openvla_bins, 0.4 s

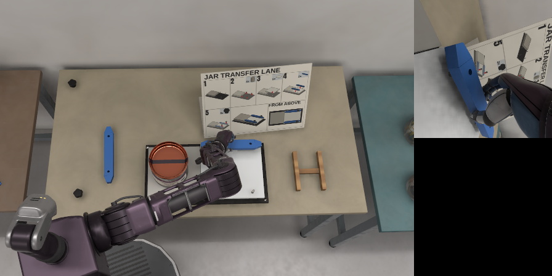R 91 24 1648, 54 30 79, -4 -92 38, 30, tips 14 18 105, 19 61 105, 6 61 105, -8 36 47, -18 35 43. Base. Camera 1608, 3 -38 -93

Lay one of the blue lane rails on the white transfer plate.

127 130 135 128 128 128 49 128 128 128 128 128 128 128 128 128 128 128 128 128 128 128 128 128 128
